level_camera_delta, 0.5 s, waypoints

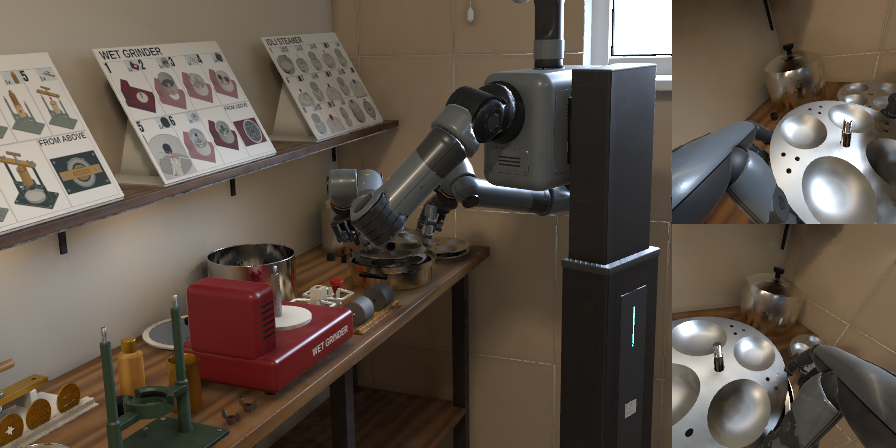R 207 564 2275, -32 95 -6, -2 5 100, 43, tips 16 2 124, 27 90 125, 6 35 76, -13 40 67. L 38 568 2237, 34 94 9, 39 -6 -92, 42, tips 17 -3 123, 27 -89 125, 6 -35 77, -13 -40 67. Base. Camera 1473, -1 22 97, 100 4 0

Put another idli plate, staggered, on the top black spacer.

R517505506500500500499t501501500i499500500m500500500r500500500 L481505498500500500499t500499500i500500500m500500500r500500500 B500500500
